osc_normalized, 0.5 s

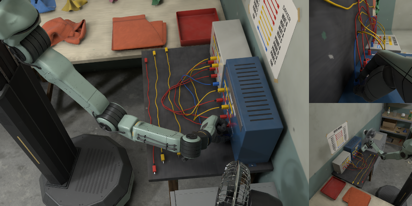R 803 -44 49, 75 19 -64, -24 97 0, 0, tips 21 44 148, 22 70 151, 8 54 76, -13 51 68. Base. Camera 714 -761 1222, -16 58 -80, 98 17 -7

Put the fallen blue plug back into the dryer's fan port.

[0.020, 0.002, -0.001, 0.000, 0.000, 0.000, 1.00, 0.000, 0.000, 0.000, 0.000, 0.000, 0.000, 0.000, 0.000, 0.000, 0.000, 0.000, 0.000, 0.000, 0.000, 0.000]
